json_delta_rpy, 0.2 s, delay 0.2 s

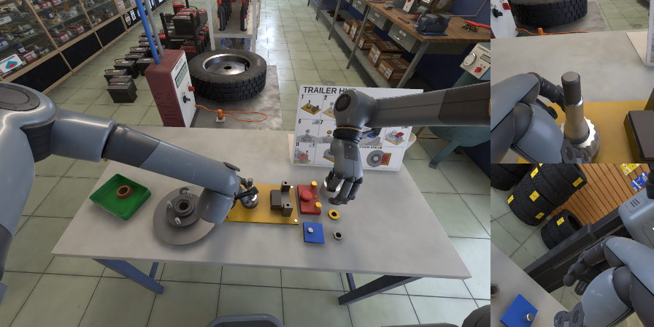R 413 -247 1031, -18 23 -96, -98 8 20, 32, tips 17 23 124, 26 71 125, 6 70 125, -13 40 67. L 486 -27 906, 7 -50 -86, -97 -23 6, 23, tips 18 -22 124, 26 -78 125, 6 -45 63, -14 -43 56. Head -2 49. Camera 127 -3 1482, 66 -2 -75, -4 -100 0

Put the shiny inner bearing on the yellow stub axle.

{"left": {"position": {"x": 0.7, "y": -0.1, "z": 20.6}, "grip": 0.25, "thumb": {"thumb_x": -1.2, "thumb_y": 11.5, "thumb_z": 2.0}, "index": {"index_x": 1.0, "index_y": -11.2, "index_z": 2.0}}}
